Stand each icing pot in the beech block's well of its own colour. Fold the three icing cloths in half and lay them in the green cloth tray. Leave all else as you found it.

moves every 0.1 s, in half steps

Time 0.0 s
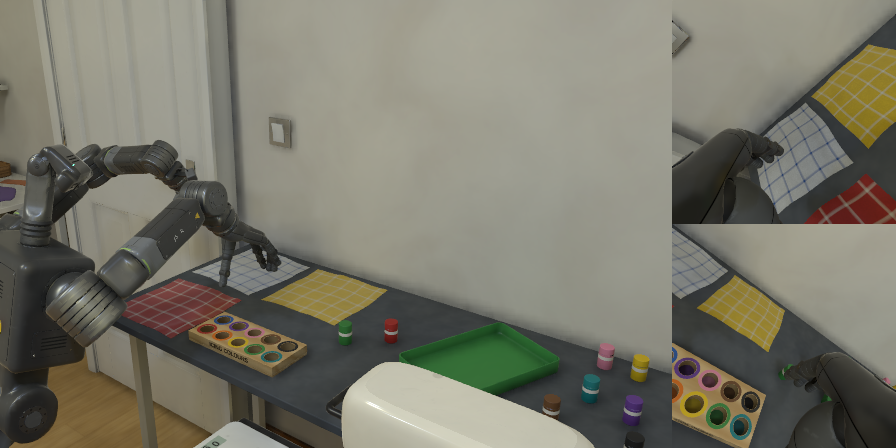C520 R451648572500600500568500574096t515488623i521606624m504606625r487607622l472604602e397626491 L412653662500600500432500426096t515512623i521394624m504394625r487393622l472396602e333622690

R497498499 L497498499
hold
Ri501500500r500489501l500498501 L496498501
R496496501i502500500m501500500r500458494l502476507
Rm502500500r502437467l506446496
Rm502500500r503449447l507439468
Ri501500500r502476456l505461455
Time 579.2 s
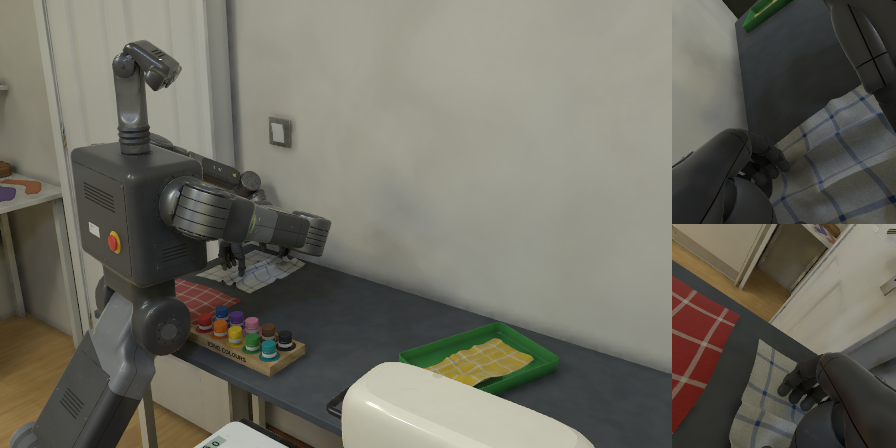C520 R425700692500600500429500570051t515514625i521580626m504580625r488579622l472582609e483641610 L451700725501600501417500556052t515486624i521420625m504419625r487420622l473415610e368618716

R504496492i500495500m500495500r500495500 L503496497502496499500i500504500m500504500l500506499
R504498494t500504500i500495500m500495500r500495500l500495500 L503496497t500494500m500501500r500504500l500505499
R504498494t500504500i500494500m500495500r500495500l500496500 Lt500499500i500502500m500501500r500502500l500499499
R504496492t500504500i500494500m500495500r500495500l500495500 L502498499502498499500t500496500i500505500m500504500r500505500l500503500
R504496492t500505500i500494500m500495500r500496500l500495500 L502498499501496497500t500497500l500504500
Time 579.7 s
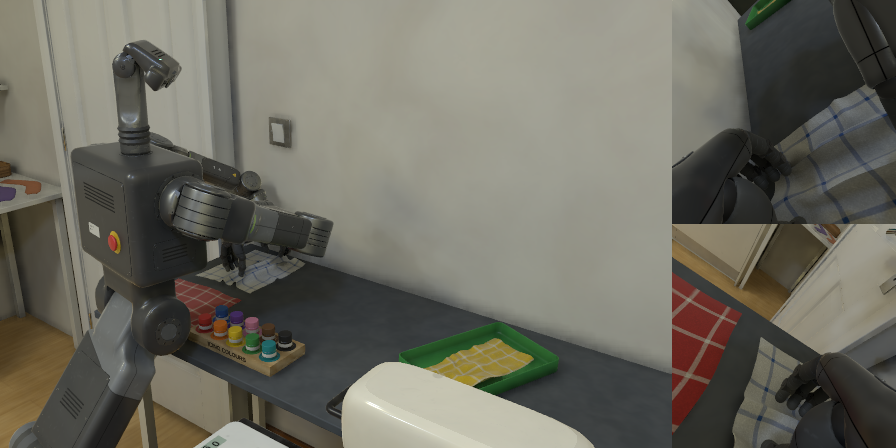C520 R426700691500600500429500570037t515520625i521571626m504572625r488571622l472573609e484641609 L452699725502600502416500554043t515482624i521425625m504422625r487425622l473421609e368618716

R504498494t500505500m500495500 L502496499m500504500
Rt500505500 L501498497500498500500m500500501
R501502497t500507499i500496499 L501502497t500492499i500505499m500502500
R499506498t500502500i500499500 L501506497t500499500i500501500
R499508496i500501500 L499508498t500497500i500501500
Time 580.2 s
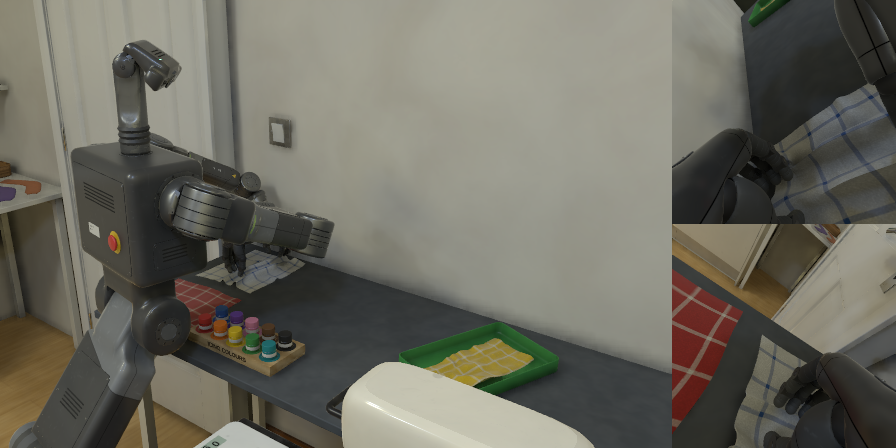C520 R427700691500600500429500570024t516527624i521566625m504567625r488568622l472570609e485641609 L453700725502600502415501553031t515475624i521431625m504426625r487428622l473426609e368618716

R499510496i500502500 L499510498t500504500i500497500m500502500
R501512497 L501512496i500498500
R499512498 L501512496
R499510498 L499508498
L499502498
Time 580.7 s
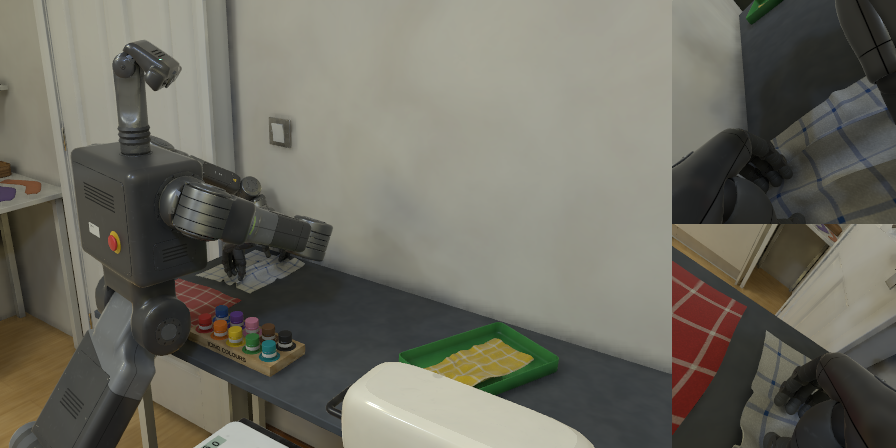C520 R427704691500600500429500570026t515526625i521568625m504567625r488568622l472570609e484643608 L453704725502600502415501553035t515479624i521428625m504428625r487428622l473426609e369620715

hold
hold
R499500496 L501500497
R499502496 L501502497
R501504497 L499504496
R501504497 L499506498
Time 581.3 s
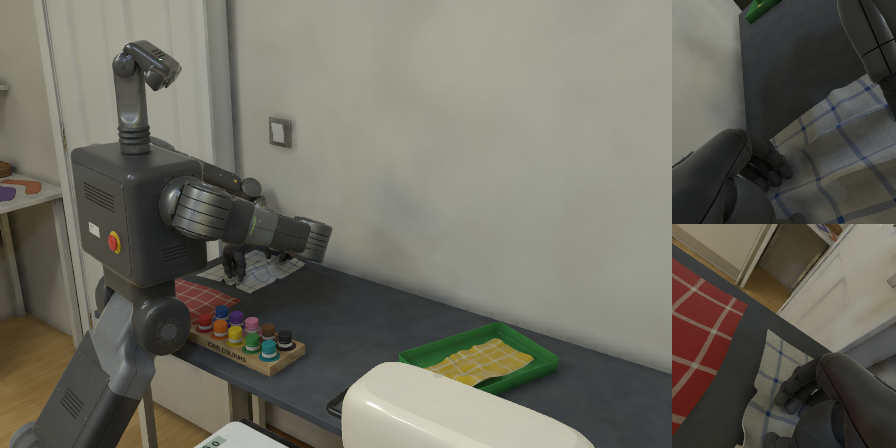C520 R427705690500600500429500570026t515526625i521568625m504567625r488568622l472570609e483644608 L453705725502600502415501553035t515479624i521428625m504428625r487428622l473426609e369621715

R499504498 L499506498
L497508499
R501506497t499500499 L497510499
R501506497 Lt500497500i500501500r500505500l500504500
L497508499t501493500i500503500m500501500r500506500l500506500
